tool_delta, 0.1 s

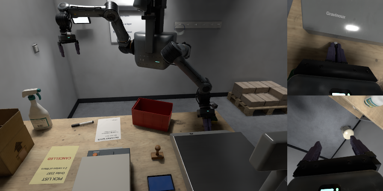R -499 265 1057, 0 100 -1, -71 -1 -71, 94. L 391 637 713, 5 77 -64, -100 0 -8, 8. Camera 657, 0 49 87, 100 0 0

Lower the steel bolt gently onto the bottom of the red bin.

R500500500500500500500 L503501492500500500492
